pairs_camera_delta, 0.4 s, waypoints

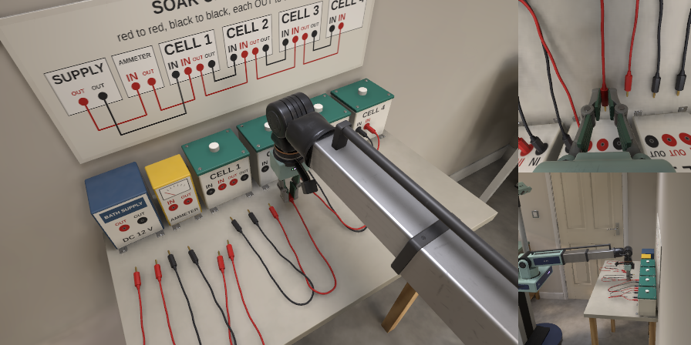R 72 51 756, 6 69 72, -92 32 -23, 11. Base. Camera 629, -6 -70 -72

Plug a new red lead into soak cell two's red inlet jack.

position x=-11 y=-53 z=+19 rotation rx=-0.4 ry=-3.4 rz=-3.4 grip=-11 | base forward=+0 left=+0 turn_left=+0.0
